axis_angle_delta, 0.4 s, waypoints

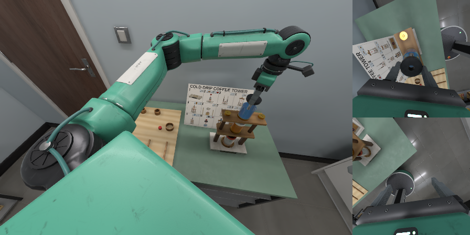R 487 -313 1148, 0 0 -100, 0 -100 0, 110. L 637 36 1142, 0 1 -100, -100 0 0, 58. Base. Head 38 49. Camera 117 47 1477, 51 41 -76, 62 -78 0

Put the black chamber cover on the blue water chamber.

right position: 0.0 0.0 0.0; rotation: -0.67 -0.74 -0.01 0.1
left position: 0.0 -0.1 -1.1; gripper: 5.2
base: 0.0 0.0 0.0
